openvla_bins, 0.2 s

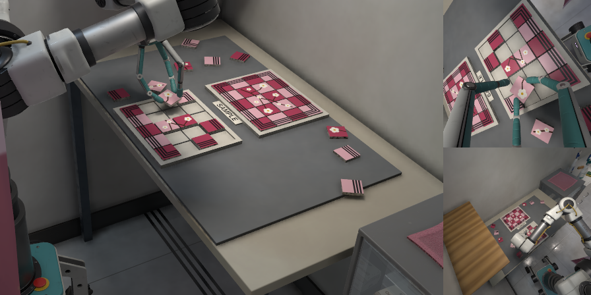R -130 -139 1654, 29 89 36, -79 0 62, 47, tips 0 -26 199, 28 14 200, -29 15 200. Base. Camera 922, 6 -81 -58

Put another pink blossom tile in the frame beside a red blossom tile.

135 137 125 127 165 157 47 128 128 128 128 128 128 128 128 128 128 128 128
